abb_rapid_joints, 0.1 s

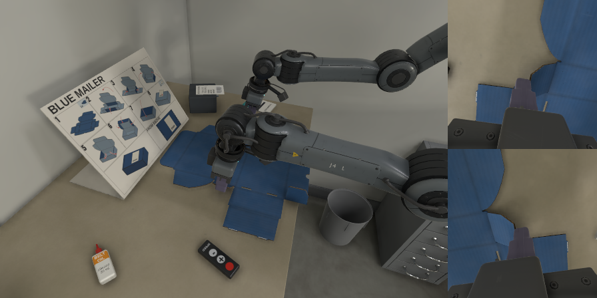R joints 37 -4 -8 55 0 -84 7, 656 -162 59, 14 -1 -99, 3 -100 1, 0. L joints 34 -3 -8 60 3 -87 8, 645 175 60, 14 1 -99, 4 -100 0, 0. Torso joints 539. Base. Camera 499 599 582, 24 -71 -66, -94 -33 2
T_ROB_R: MoveAbsJ [37.2,-4.2,-8.2,55.0,0.4,-84.4,6.7], vmax, fine, tool0;
T_ROB_R: g_MoveTo 0.0;
T_ROB_L: MoveAbsJ [34.4,-3.4,-7.7,59.8,2.8,-86.6,7.7], vmax, fine, tool0;
T_ROB_L: g_MoveTo 0.0;
Set_torso [539.1];
Set_base [0.0,0.0,0.0];

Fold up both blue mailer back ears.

T_ROB_R: MoveAbsJ [37.2,-5.6,-9.6,55.2,1.3,-84.6,7.9], vmax, fine, tool0;
T_ROB_L: MoveAbsJ [35.0,-4.8,-9.4,59.1,3.7,-86.7,9.0], vmax, fine, tool0;
T_ROB_L: g_MoveTo 0.2;
